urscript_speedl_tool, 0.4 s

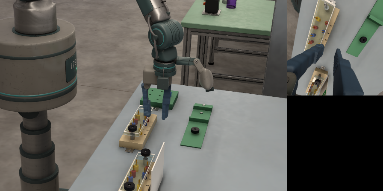R 74 658 1275, 0 100 0, 99 0 -11, 33. Camera 752, 1 43 91, 100 -3 0

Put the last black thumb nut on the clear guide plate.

speedl(in_tool([0.041, 0.067, -0.001, 0.00, 0.01, -2.00]), a=5)
rq_move(161)
